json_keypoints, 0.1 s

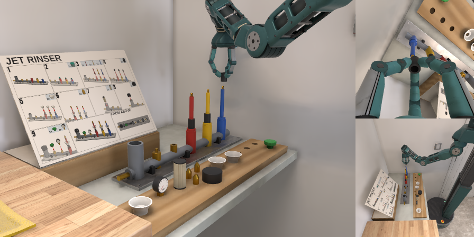R 632 -78 239, -1 0 -100, -44 90 1, 16, tips 0 -16 151, 14 8 152, -15 9 152. Base. Camera -339 673 382, 84 -48 -25, -50 -87 0
{"arm": {"points": [633.0, -78.5, 358.5, 639.7, -94.3, 238.4, 623.8, -61.7, 238.7], "thumb": [0.0, -15.8, 151.4], "index": [13.5, 7.8, 151.6], "middle": [-15.4, 8.9, 151.8]}, "base": [0.0, 0.0, 0.000]}

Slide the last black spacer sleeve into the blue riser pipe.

{"arm": {"points": [637.8, -78.6, 349.4, 642.1, -88.0, 229.4, 632.5, -68.5, 229.5], "thumb": [0.0, -5.2, 145.9], "index": [-1.5, 0.8, 143.5], "middle": [0.0, -0.7, 142.9]}, "base": [0.1, 0.0, 0.000]}
